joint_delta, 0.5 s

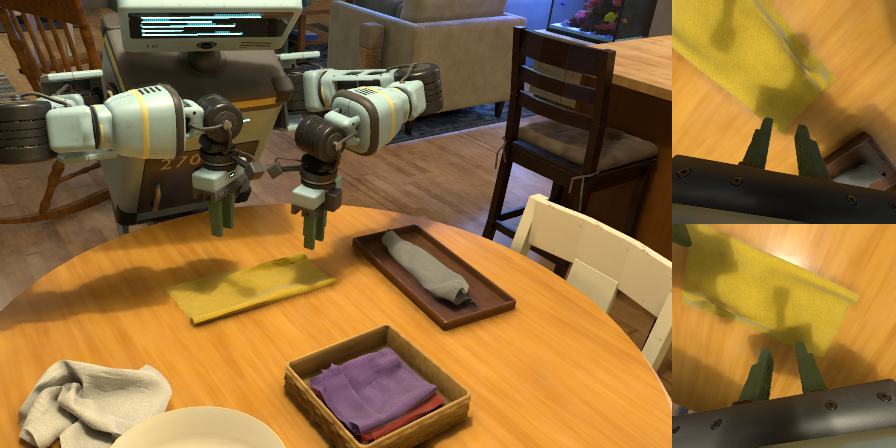R joints 141 28 -93 118 104 -87 53, 417 -75 129, 3 0 -100, 60 -80 2, 28. L joints 139 27 -100 105 104 -84 -71, 477 89 93, -4 0 -100, -54 84 2, 28. Torso joints 293. Base. Camera 1450 -469 717, -75 47 -47, 51 86 5

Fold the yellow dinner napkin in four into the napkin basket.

R485352474432469542746500 L473494510460486487322500 B500500500
